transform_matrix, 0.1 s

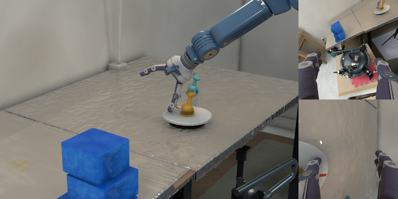R 784 -511 98, 53 -45 -72, 46 -57 68, 126, tips 0 -76 145, 12 74 147, -12 75 147. L 591 281 300, 63 -50 -60, -78 -46 -43, 126, tips 0 75 145, 12 -74 147, -12 -74 147. Camera 1124 1018 621, -19 -92 -34, -98 20 0
right matrix: 0.716 0.459 0.527 0.784 0.692 -0.566 -0.447 -0.511 0.093 0.685 -0.723 0.098; gripper: 0.126; thumb: 0.000 -0.076 0.145; index: 0.012 0.074 0.147; middle: -0.012 0.075 0.147
left matrix: 0.064 -0.776 0.627 0.591 -0.731 -0.464 -0.500 0.281 0.679 -0.426 -0.597 0.300; gripper: 0.126; thumb: 0.000 0.075 0.145; index: 0.012 -0.074 0.147; middle: -0.012 -0.074 0.147

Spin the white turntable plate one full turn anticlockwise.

right matrix: 0.716 0.455 0.530 0.789 0.692 -0.563 -0.451 -0.502 0.094 0.690 -0.718 0.093; thumb: 0.000 -0.078 0.144; index: 0.012 0.073 0.147; middle: -0.012 0.074 0.147
left matrix: 0.067 -0.777 0.625 0.592 -0.732 -0.464 -0.499 0.281 0.678 -0.425 -0.600 0.299
